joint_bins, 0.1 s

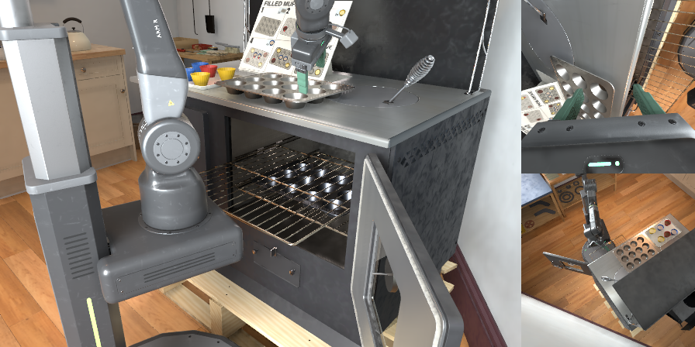R joints 11 0 100 34 65 40, 420 -10 1113, 38 45 -81, -76 -35 -55, 82. Torso joints 431. Base. Camera -184 -805 1294, 46 79 -40, 86 -50 0

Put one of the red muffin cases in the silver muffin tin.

111 134 120 119 126 120 190 128 128 128 128
